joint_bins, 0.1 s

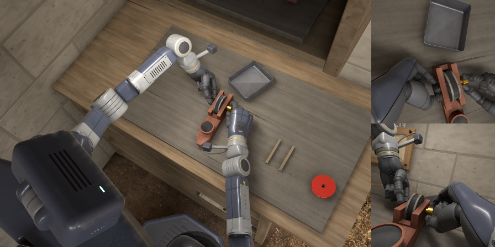R joints 43 19 -77 86 -20 -7 65, 573 19 63, 52 59 -62, 76 2 65, 9, tips 15 30 124, 15 65 125, 7 45 63, -10 43 56, -22 42 51. L joints 19 62 -50 45 69 -89 39, 578 98 59, -57 -59 -57, -70 -2 71, 13, tips 15 -26 125, 15 -64 125, 6 -45 63, -10 -42 56, -22 -42 51. Torso joints 575. Base. Camera 96 -312 1165, 28 35 -89, 56 -82 -14

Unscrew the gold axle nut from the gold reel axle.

128 127 129 128 126 129 127 23 128 125 129 128 130 129 128 128 128 128 128 128 128 128 128 128 128 128 128 128 128 128 32 128 131 129 128 125 129 128 128 128 128 128 128 128 128 128 128 128 128 128
